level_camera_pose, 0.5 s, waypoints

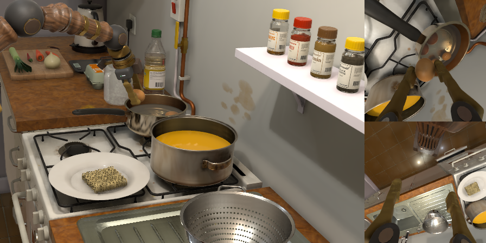R -352 396 928, 0 100 0, 29 0 96, 100. L -104 579 1605, 31 91 27, 11 -32 94, 41. Camera 1654, 3 38 92, 100 -7 0
R412599482500600500529500596100 L474645651531591527511468594041

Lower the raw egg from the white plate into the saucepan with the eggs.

L484651674543582538470473592037
